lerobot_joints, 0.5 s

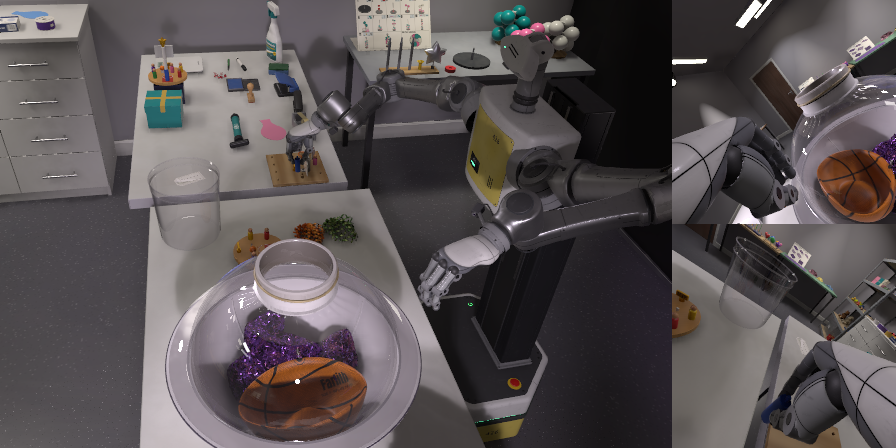R joints 27 70 -34 126 37 -77 67, 596 -372 133, 4 -1 -100, 98 -19 4, 3, tips 17 38 134, 17 66 135, 7 48 68, -11 47 60. L joints 52 132 -64 134 39 -34 89, 505 551 397, 39 15 -91, -85 -31 -42, 8, tips 17 -38 134, 25 -62 136, 7 -63 135, -12 -64 131. Torso joints 659. Base. Camera 908 1290 1204, -21 -76 -62, -97 23 5
{"right_j1.pos": 27.1, "right_j2.pos": 69.9, "right_j3.pos": -34.4, "right_j4.pos": 126.4, "right_j5.pos": 36.7, "right_j6.pos": -77.4, "right_j7.pos": 67.5, "right_grip.pos": 3, "right_thumb_x.pos": 16.5, "right_thumb_y.pos": 38.0, "right_thumb_z.pos": 133.9, "right_index_x.pos": 16.6, "right_index_y.pos": 65.5, "right_index_z.pos": 135.0, "right_middle_x.pos": 6.9, "right_middle_y.pos": 48.3, "right_middle_z.pos": 67.9, "right_ring_x.pos": -10.7, "right_ring_y.pos": 47.0, "right_ring_z.pos": 60.1, "left_j1.pos": 52.1, "left_j2.pos": 131.7, "left_j3.pos": -63.7, "left_j4.pos": 134.3, "left_j5.pos": 38.8, "left_j6.pos": -33.7, "left_j7.pos": 88.9, "left_grip.pos": 8, "left_thumb_x.pos": 16.5, "left_thumb_y.pos": -38.5, "left_thumb_z.pos": 134.3, "left_index_x.pos": 24.6, "left_index_y.pos": -62.2, "left_index_z.pos": 135.6, "left_middle_x.pos": 6.6, "left_middle_y.pos": -62.9, "left_middle_z.pos": 135.5, "left_ring_x.pos": -11.6, "left_ring_y.pos": -63.7, "left_ring_z.pos": 131.1, "t1.pos": 659.4, "forward.pos": 0.0, "left.pos": 0.0, "turn_left.pos": 0.0}

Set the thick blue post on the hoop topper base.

{"right_j1.pos": 39.9, "right_j2.pos": 56.3, "right_j3.pos": -43.5, "right_j4.pos": 121.5, "right_j5.pos": 34.6, "right_j6.pos": -81.1, "right_j7.pos": 63.0, "right_grip.pos": 0, "right_thumb_x.pos": 18.5, "right_thumb_y.pos": 59.0, "right_thumb_z.pos": 125.8, "right_index_x.pos": 20.7, "right_index_y.pos": 44.6, "right_index_z.pos": 127.1, "right_middle_x.pos": 6.9, "right_middle_y.pos": 48.3, "right_middle_z.pos": 67.8, "right_ring_x.pos": -10.7, "right_ring_y.pos": 47.1, "right_ring_z.pos": 60.1, "left_j1.pos": 52.2, "left_j2.pos": 131.8, "left_j3.pos": -64.1, "left_j4.pos": 134.4, "left_j5.pos": 38.3, "left_j6.pos": -33.6, "left_j7.pos": 89.2, "left_grip.pos": 8, "left_thumb_x.pos": 16.5, "left_thumb_y.pos": -38.4, "left_thumb_z.pos": 134.3, "left_index_x.pos": 25.0, "left_index_y.pos": -63.0, "left_index_z.pos": 135.6, "left_middle_x.pos": 6.6, "left_middle_y.pos": -62.8, "left_middle_z.pos": 135.2, "left_ring_x.pos": -11.6, "left_ring_y.pos": -63.5, "left_ring_z.pos": 131.1, "t1.pos": 660.7, "forward.pos": 0.0, "left.pos": 0.0, "turn_left.pos": 0.0}
